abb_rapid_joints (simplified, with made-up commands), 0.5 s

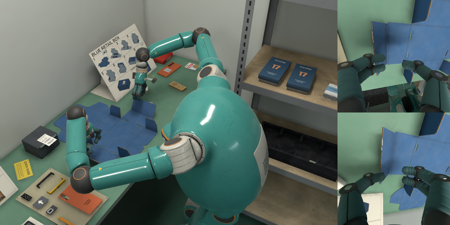R joints 74 91 -63 111 -78 69 126, 441 -320 97, 4 22 -98, -2 98 22, 33, tips 0 -26 130, 12 24 131, -12 24 130. L joints 81 46 -52 95 -95 90 -39, 498 78 96, -4 -24 -97, -19 -95 24, 32, tips 0 25 130, 12 -24 130, -12 -24 131. Torso joints 444. Base. Camera -188 1023 1201, 26 -73 -63, -95 -33 -1
T_ROB_R: MoveAbsJ [74.4,91.2,-62.6,111.4,-77.7,69.5,125.9], v10, fine, tool0;
T_ROB_R: g_MoveTo 32.7;
T_ROB_R: Set_thumb [0.0,-26.0,129.7];
T_ROB_R: Set_index [11.5,24.0,130.6];
T_ROB_R: Set_middle [-11.5,23.8,130.4];
T_ROB_L: MoveAbsJ [81.1,46.4,-51.8,95.4,-95.1,89.9,-38.8], v10, fine, tool0;
T_ROB_L: g_MoveTo 31.8;
T_ROB_L: Set_thumb [0.0,24.9,129.5];
T_ROB_L: Set_index [11.5,-23.8,130.4];
T_ROB_L: Set_middle [-11.5,-24.2,130.6];
Set_torso [443.9];
Set_base [0.0,0.0,0.0];

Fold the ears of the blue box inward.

T_ROB_R: MoveAbsJ [82.2,71.8,-63.9,83.4,-75.0,73.4,116.4], v300, fine, tool0;
T_ROB_R: g_MoveTo 31.9;
T_ROB_R: Set_thumb [0.0,-25.7,129.6];
T_ROB_R: Set_index [11.5,24.7,130.9];
T_ROB_R: Set_middle [-11.5,24.4,131.0];
T_ROB_L: MoveAbsJ [80.1,34.4,-52.0,95.4,-98.7,83.6,-30.3], v300, fine, tool0;
T_ROB_L: Set_thumb [0.0,25.6,129.5];
T_ROB_L: Set_index [11.5,-23.0,130.7];
T_ROB_L: Set_middle [-11.5,-24.2,130.4];
Set_base [0.1,0.0,0.0];
